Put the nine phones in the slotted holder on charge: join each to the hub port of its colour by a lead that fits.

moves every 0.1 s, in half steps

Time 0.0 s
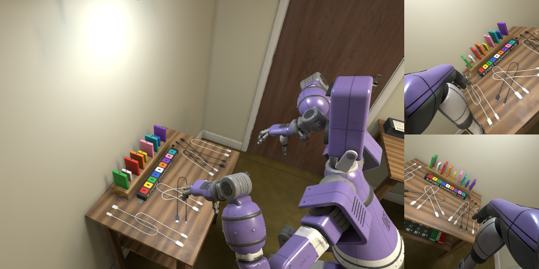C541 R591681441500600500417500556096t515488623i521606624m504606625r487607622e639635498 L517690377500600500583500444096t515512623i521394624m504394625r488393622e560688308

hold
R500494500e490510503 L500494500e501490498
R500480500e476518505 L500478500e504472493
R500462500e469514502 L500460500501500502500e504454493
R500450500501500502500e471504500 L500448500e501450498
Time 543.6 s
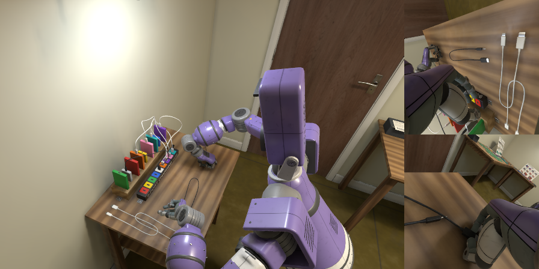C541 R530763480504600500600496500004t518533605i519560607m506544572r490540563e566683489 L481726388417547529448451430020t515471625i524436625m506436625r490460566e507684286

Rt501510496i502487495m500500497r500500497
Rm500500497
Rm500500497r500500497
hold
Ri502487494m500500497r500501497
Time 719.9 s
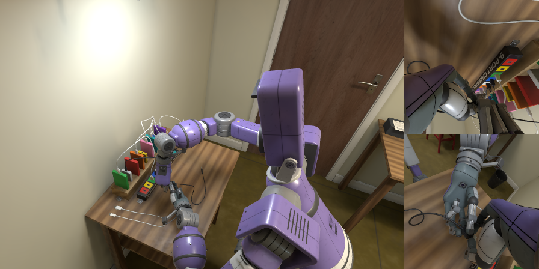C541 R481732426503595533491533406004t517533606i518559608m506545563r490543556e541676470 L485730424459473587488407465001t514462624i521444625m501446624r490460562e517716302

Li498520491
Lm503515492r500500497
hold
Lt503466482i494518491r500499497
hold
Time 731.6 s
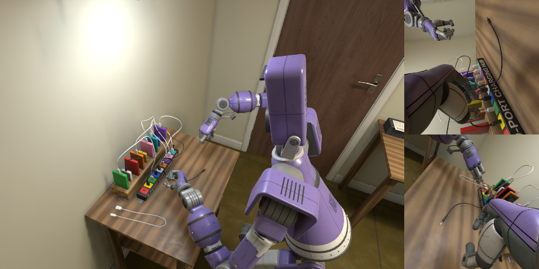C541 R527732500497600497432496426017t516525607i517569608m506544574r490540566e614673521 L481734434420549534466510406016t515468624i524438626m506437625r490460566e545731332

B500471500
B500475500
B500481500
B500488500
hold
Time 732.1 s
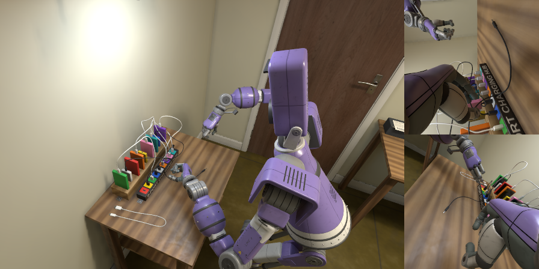C541 R531732510497600497432496426017t516525607i517569608m506544574r490540566e619673531 L485734443420549534466510406016t515468624i524438626m506437625r490460566e550731343

hold
hold
hold
hold
R500502494500510500500t501504499i500497500 L507500502494504510500t500502500i500498500m500499500
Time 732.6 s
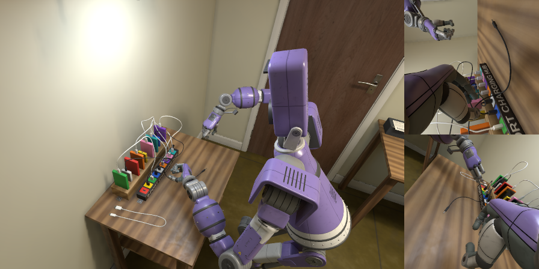C541 R531732509497600497432496427017t517525607i517569608m506544574r490540566e619673531 L485734443419549534466509406016t515469624i524438626m506437625r490460566e549731343

R498504484500522500500t501505499i500495500 L511502503491510521500
R499508475500536500500 L518502503486514533500
R497510468500546500500i500497500 L520504505482518540500m500499500
R497512461500554500500t500501500i500498500 L524502506479520545500
R497510459500558500500t500498500i500499500 L525502508479522550500
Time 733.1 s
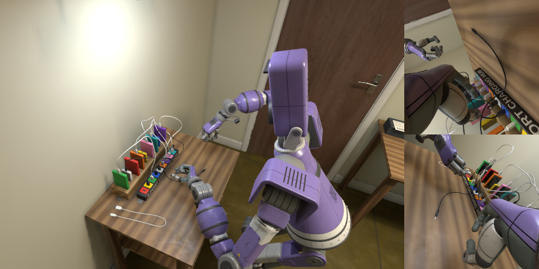C541 R531734502497600499410497456009t517530606i518564608m506544574r490540566e623671531 L489734444412526540455483413019t515470624i524436626m506436625r490460566e548729339

R496512457500560500500t500502499i501495498m500500499r500500499 L527504507477524552500
R496510457500562500500t500501500i500499500m500500501r499500500 L525504508476524555500
R494512458500562500500t500503499i500496499m500500499r500500499 L524504506477522552500
R492510458501562502500t500500501i499502501m500500501r500500501 L524502506477522552500
R492510458501560502500 L523502506477524552500
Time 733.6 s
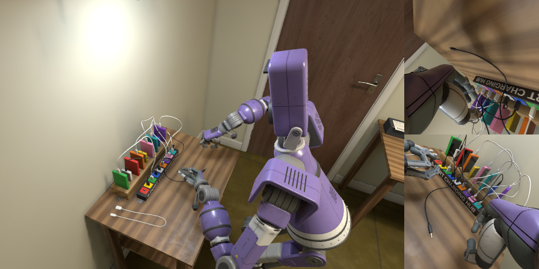C541 R530737491497600501400497507007t517531606i518562607m506543574r490540566e619677531 L496734446417496556456444430020t515470624i524436626m506436625r490460566e546725334

R494510458501562502500 L523502506475524553500
R494512458501562502500i500501500e428560481 L522504504477522552500
R494518458500560500500 L522500504477522552500
R494536458500558500500 L520500505477524552500
R494554458500552500500 L518500505477524550500
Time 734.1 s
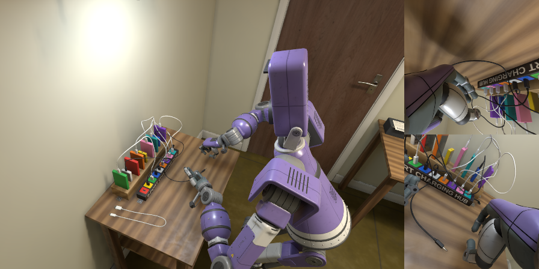C541 R528743480497600502417496556008t517531606i518563608m506543574r490540566e602693524 L502733449438475574477416452020t515470624i524436626m506436625r490460566e541721330

R496558464500540500500 L518502505478522548500
R499550473501526498500 L518500505479520545500e484488496
R501530487501512498500 L516498504483516536500e489492499
R501512496500504500500 L511498503489512528500e487492499
L505498503494506516500e490492501
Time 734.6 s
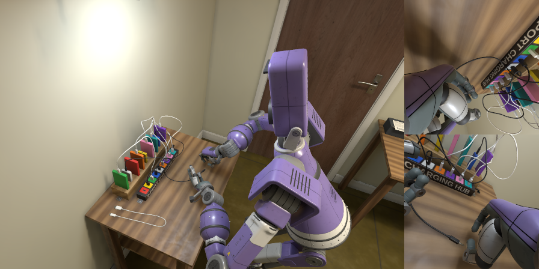C541 R528751476497600502427496569008t517531606i518563608m506543574r490540566e595704517 L507733450459470586501406467020t515470624i524436626m506436625r490460566e536717329

hold
hold
hold
R497514497
R492528492
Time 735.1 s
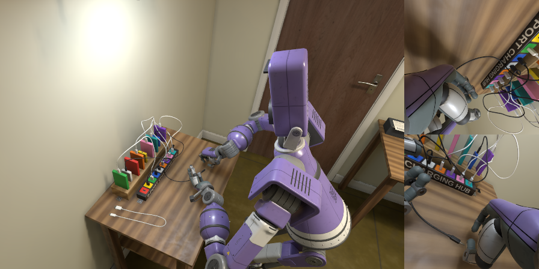C541 R528753475497600503427496569008t517531606i518563608m506543574r490540566e595704516 L507733450459470586502405467020t515470624i524436626m506436625r490460566e536717329

R490538488500498500500e491512490
R491540490
R494532493
R497524497
R500518500
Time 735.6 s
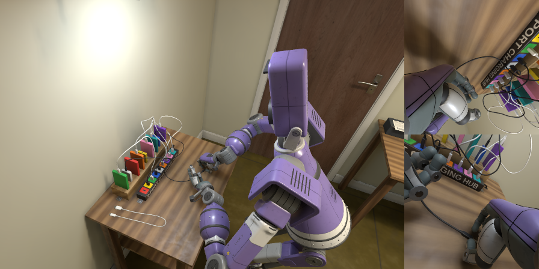C541 R526761473497600503427496568008t517531606i518563608m506543574r490540566e594708514 L507733450459470586502405467020t515470624i524436626m506436625r490460566e536717329

R500516500
R500510500
hold
hold
Rt500505500i500495500
R500504500
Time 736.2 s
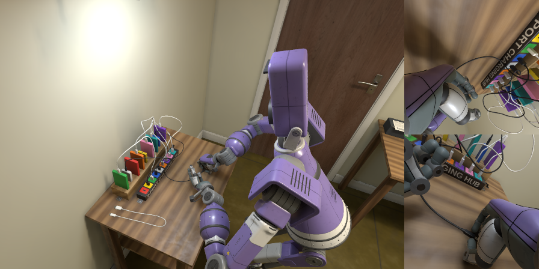C541 R526763473497600502427496568005t517533606i518561608m506543574r490540566e594708513 L507733450459470586502405467020t515470624i524436626m506436625r490460566e536717329

R500508500i500495500
R500508500i500495500
R500510500
Rt500501501i500496501
R502510499t501499500i500499500r500500499
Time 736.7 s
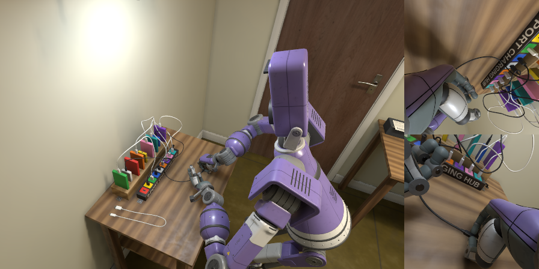C541 R526763474497600503427496568000t517536606i519556607m506543574r490540566e594708513 L507733450459470586502405467020t515470624i524436626m506436625r490460566e536717329

Rt501504497i501495497m500500497r500500497
Rt502509495i502491495
Rt502510495i502491495m500500497r500500497
Ri502490496m500500497r500500497 L500500500
Rt501510496m500500497r500500497
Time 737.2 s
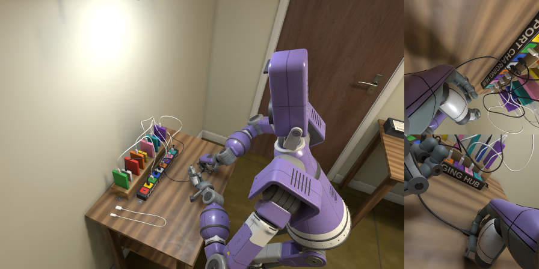C541 R526763474497600503427496568000t518536604i521555606m506544570r490540562e594708513 L507733450459470586502405467020t515470624i524436626m506436625r490460566e536717329

Rm500500497r500500497
Rt501511495m500500497r500501497
hold
R501502498t502513494i499488494m500500497r500501497
R501486498t502513493i499488493m500500497
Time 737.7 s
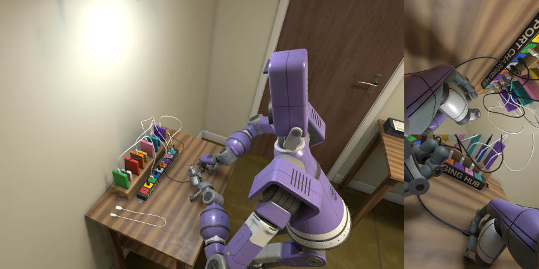C541 R526763473497600502427496568000t517537605i520555607m506544566r490542557e594708513 L507733450459470586502405467020t515470624i524436626m506436625r490460566e536717329

R500468500501496498500t502514493i500486492r500501498
R498454501500492500500m500501498
R493442498500484500500t503515492r500501499
R488428493500472500500m500501499e492458525
R481426491500458500500
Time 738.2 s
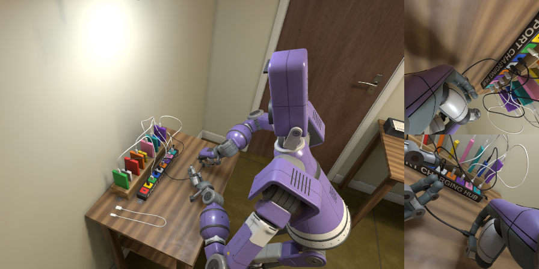C541 R524748473497600502417496556000t517537606i519555608m506545563r490543556e593703517 L507733450459470586502405467020t515470624i524436626m506436625r490460566e536717329

R476444490499446498500
R474466491499440498500
R472480489500440500500
R471488487500440500500
R470492488500438500500e501464518
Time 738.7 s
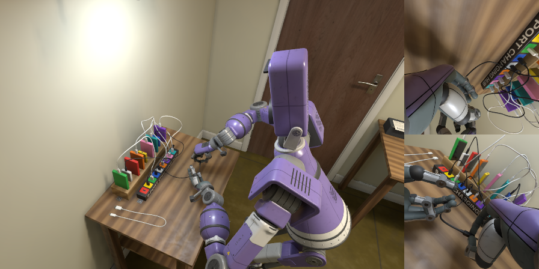C541 R518741469497600501400497508000t517537606i519555608m506545563r490543556e595693523 L507733450459470586502405467020t515470624i524436626m506436625r490460566e536717329

R472492489500438500500
R472492489499440498500
R471490487501440498500
R470490488503440497500
R471488487507440494500
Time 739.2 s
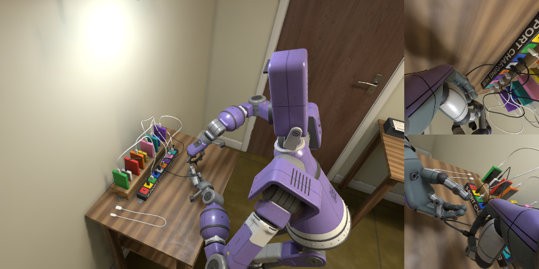C541 R511739467498600502408499460000t518537606i519555608m506545563r490543556e590685525 L507733450459470586502405467020t515470624i524436626m506436625r490460566e536717329

R471488487510442491500
R473486485512440490500
R473488485514442490500
R473486485516442491500
R475486484516442491500e433478467
